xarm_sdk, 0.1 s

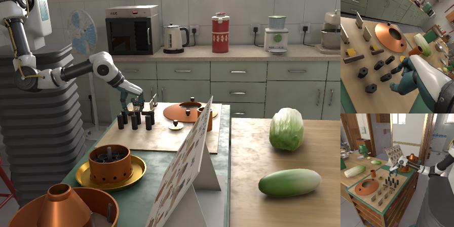R 484 -319 97, 0 0 -100, 94 34 0, 25, tips 15 19 124, 15 75 125, 7 44 74, -10 40 66, -21 39 60. Base. Camera 654 -1599 567, -2 93 -36, 100 0 -4
arm.set_servo_cartesian([484.4, -318.8, 96.6, 179.9, 0.2, 110.1])
arm.set_gripper_position(220)
arm.move_thumb(15.3, 19.2, 124.0)
arm.move_index(15.2, 74.6, 125.3)
arm.move_middle(6.6, 43.6, 74.3)
arm.move_ring(-9.7, 39.8, 65.8)
arm.move_little(-21.4, 38.8, 59.8)
base.move(0.0, 0.0, 0.0)

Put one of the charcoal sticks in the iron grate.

arm.set_servo_cartesian([483.4, -316.1, 91.5, 179.9, 0.1, 110.0])
arm.set_gripper_position(210)
arm.move_thumb(15.3, 21.7, 124.0)
arm.move_index(15.2, 72.1, 125.3)
arm.move_middle(6.6, 43.6, 74.4)
arm.move_ring(-9.8, 39.8, 65.7)
arm.move_little(-21.2, 38.8, 59.9)
base.move(0.0, 0.1, 0.0)
